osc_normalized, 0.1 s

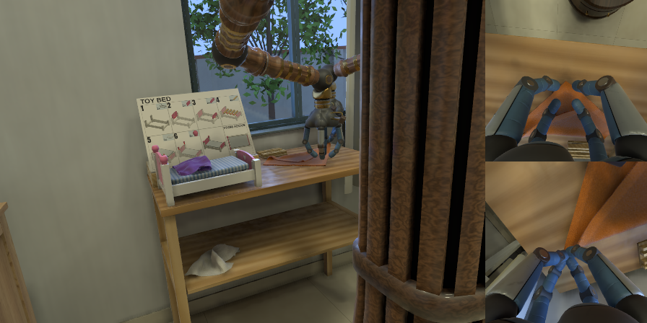R 770 -371 824, 0 0 -100, 95 32 0, 0, tips 0 -6 176, 12 -1 180, -1 12 178, -12 1 178. L 611 -225 811, 0 0 -100, -76 65 0, 40, tips 0 30 178, 30 0 179, 0 -30 179, -30 0 179. Base. Camera -446 514 1144, 90 -34 -26, -37 -92 -8

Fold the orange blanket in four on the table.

[0.000, 0.000, 0.000, 0.000, 0.000, 0.000, 1.00, 0.000, 0.000, 0.000, 0.000, 0.000, 0.000, 0.000, 0.000, 0.000, 0.000, 0.000, 0.000, 0.000, 0.000, 0.000, 0.000, 0.000, 0.000, 0.58, 0.000, 0.000, 0.000, 0.000, 0.000, 0.000, 0.000, 0.000, 0.000, 0.000, 0.000, 0.000, 0.000, 0.000, 0.000]
